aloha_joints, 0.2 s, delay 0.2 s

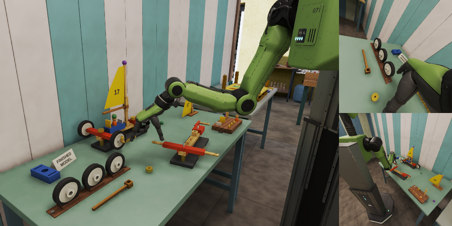R joints 15 5 94 -72 7, 568 -201 138, 0 -2 -100, 99 -12 0, 71, tips 15 -12 123, 16 103 125, 6 43 75, -10 40 66. Torso joints 790. Base. Camera 660 579 493, -21 -93 -31, -98 21 3
[0.256, 0.088, 1.634, -1.250, 0.116, 0.73, 0.015, -0.012, 0.123, 0.016, 0.103, 0.125, 0.006, 0.043, 0.075, -0.010, 0.040, 0.066, 0.790, 0.000, 0.000, 0.000]

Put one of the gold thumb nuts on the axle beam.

[0.221, 0.068, 1.537, -1.115, 0.105, 0.48, 0.015, 0.007, 0.125, 0.015, 0.091, 0.126, 0.007, 0.043, 0.075, -0.010, 0.040, 0.066, 0.790, 0.000, 0.000, 0.000]
